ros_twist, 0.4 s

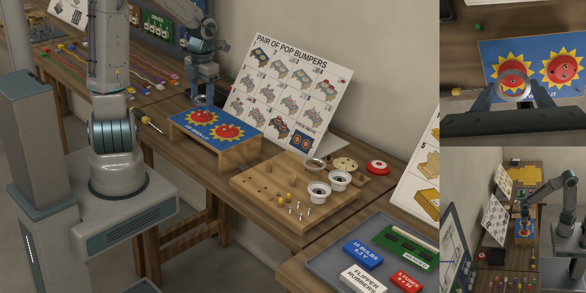R 411 70 127, 0 0 -100, -1 -100 0, 64. Base. Camera -474 -1010 821, 56 63 -53, 75 -66 1

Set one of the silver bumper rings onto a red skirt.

twist: {linear: {x: 0.000, y: 0.000, z: -0.026}, angular: {x: 0.00, y: 0.00, z: 0.00}}
gripper: {position: 0.059}
cmd_vel: {linear: {x: 0.000, y: 0.000}, angular: {z: 0.000}}
